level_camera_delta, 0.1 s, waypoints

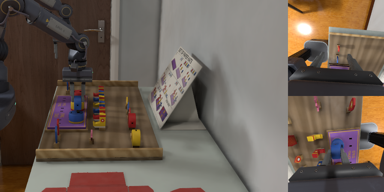R -237 506 1541, 0 100 -1, -99 0 -11, 27. L -373 448 2030, 0 100 0, 99 0 11, 74. Base. Camera 631, 1 30 95, 100 -4 0

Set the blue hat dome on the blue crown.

R501503501501499500497 L501501499 B499499500
